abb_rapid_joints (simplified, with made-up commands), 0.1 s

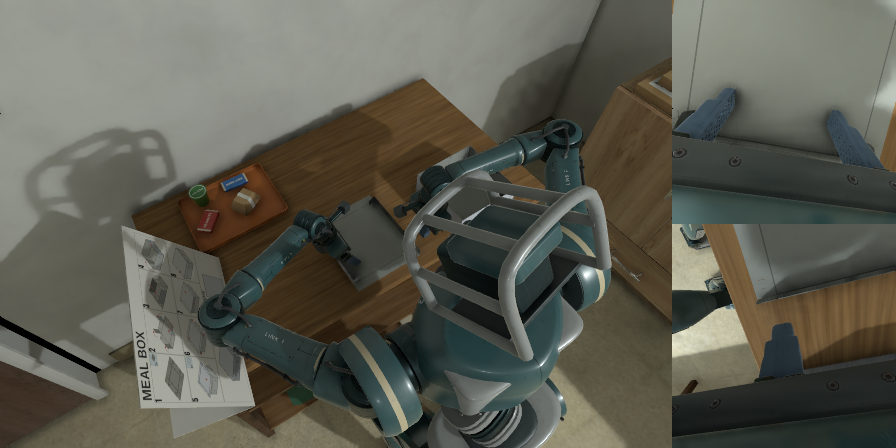R joints 92 46 -95 126 -91 84 -11, 351 -137 56, 1 5 -100, 100 2 1, 0. L joints 87 38 -99 103 -83 57 -28, 447 55 15, 1 -42 -91, -100 -1 0, 100. Torso joints 300. Base. Camera -115 317 1075, 51 -22 -83, -50 -86 -8
T_ROB_R: MoveAbsJ [91.9,46.0,-94.5,126.3,-90.7,84.0,-10.6], v10, fine, tool0;
T_ROB_R: g_MoveTo 0.0;
T_ROB_L: MoveAbsJ [87.0,37.7,-99.2,102.7,-83.2,57.3,-27.9], v10, fine, tool0;
T_ROB_L: g_MoveTo 100.0;
Set_torso [299.7];
Set_base [0.0,0.0,0.0];

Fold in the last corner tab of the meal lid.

T_ROB_R: MoveAbsJ [91.8,45.5,-95.4,132.0,-91.9,83.0,-4.3], v300, fine, tool0;
T_ROB_L: MoveAbsJ [86.6,37.4,-99.5,102.2,-83.2,57.4,-28.0], v40, fine, tool0;
T_ROB_L: g_MoveTo 100.4;
Set_torso [298.5];
